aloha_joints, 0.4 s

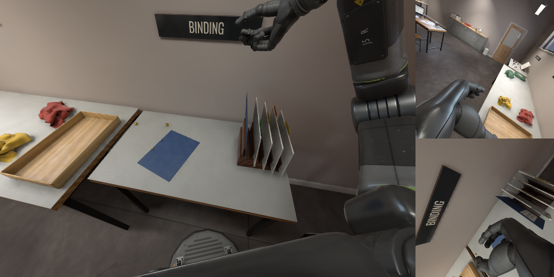R joints 90 45 -40 105 -107 97 -22, 513 -189 1383, 64 74 -23, 35 -54 -77, 23, tips 15 27 124, 24 65 126, 6 66 125, -10 40 66, -21 39 60. L joints 51 130 -1 139 -97 100 -24, 236 467 1393, 84 28 -47, 34 -94 6, 96, tips 15 12 123, 21 -106 124, 4 -106 125, -13 -107 122, -28 -104 102. Torso joints 372. Base. Head -10 48. Camera 68 -13 1463, 66 -12 -74, -17 -98 0
[0.896, 2.266, -0.017, 2.428, -1.695, 1.738, -0.416, 1.00, 0.015, 0.012, 0.123, 0.021, -0.106, 0.124, 0.004, -0.106, 0.125, -0.013, -0.107, 0.122, -0.028, -0.104, 0.102, 1.578, 0.791, -0.697, 1.833, -1.869, 1.702, -0.379, 0.24, 0.015, 0.027, 0.124, 0.024, 0.065, 0.126, 0.006, 0.066, 0.125, -0.010, 0.040, 0.066, -0.021, 0.039, 0.060, 0.372, 0.000, 0.000, 0.000, -0.175, 0.837]

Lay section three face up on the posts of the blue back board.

[0.898, 2.265, -0.020, 2.433, -1.697, 1.738, -0.412, 1.00, 0.015, 0.012, 0.123, 0.021, -0.106, 0.124, 0.004, -0.106, 0.125, -0.013, -0.107, 0.122, -0.028, -0.104, 0.102, 1.598, 0.831, -0.714, 1.684, -1.815, 1.775, -0.042, 0.21, 0.015, 0.030, 0.124, 0.023, 0.063, 0.125, 0.006, 0.063, 0.125, -0.010, 0.041, 0.066, -0.020, 0.039, 0.060, 0.374, 0.000, 0.000, 0.000, -0.174, 0.837]
